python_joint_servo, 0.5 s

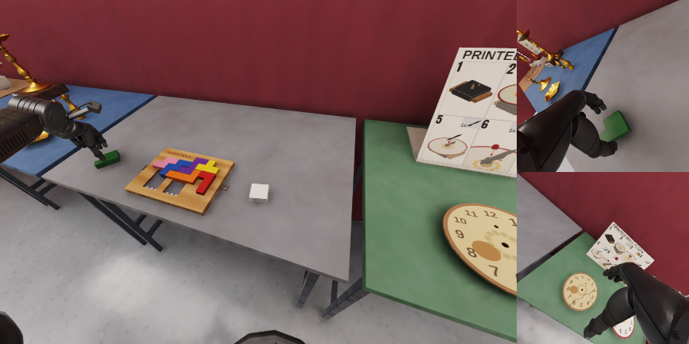R joints 31 113 31 115 -66 89 -145, 366 -343 1093, 0 0 -100, 100 0 0, 96, tips 15 -12 123, 21 106 124, 4 106 125, -13 107 122, -28 104 102. L joints 128 79 -120 62 76 -56 36, 521 720 808, -1 -1 -100, -68 -74 1, 64, tips 15 -7 124, 24 -86 126, 6 -86 126, -10 -41 65, -22 -39 59. Torso joints 132. Base. Head 17 33. Camera 201 28 1202, 64 25 -73, 29 -95 -7
right.servo_j([0.539, 1.977, 0.548, 2.011, -1.156, 1.550, -2.526])
right.gripper.move(0.096)
right.move_thumb(0.015, -0.012, 0.123)
right.move_index(0.021, 0.106, 0.124)
right.move_middle(0.004, 0.106, 0.125)
right.move_ring(-0.013, 0.107, 0.122)
right.move_little(-0.028, 0.104, 0.102)
left.servo_j([2.242, 1.372, -2.089, 1.081, 1.331, -0.976, 0.631])
left.gripper.move(0.064)
left.move_thumb(0.015, -0.007, 0.124)
left.move_index(0.024, -0.086, 0.126)
left.move_middle(0.006, -0.086, 0.126)
left.move_ring(-0.010, -0.041, 0.065)
left.move_little(-0.022, -0.039, 0.059)
torso.move(0.132)
base.move(0.000, 0.000, 0.000)
head.move(0.302, 0.580)

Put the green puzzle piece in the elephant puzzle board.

right.servo_j([0.539, 1.978, 0.549, 2.011, -1.155, 1.550, -2.526])
left.servo_j([2.227, 1.375, -2.090, 1.088, 1.325, -0.957, 0.648])
left.move_ring(-0.010, -0.041, 0.066)
left.move_little(-0.021, -0.039, 0.059)
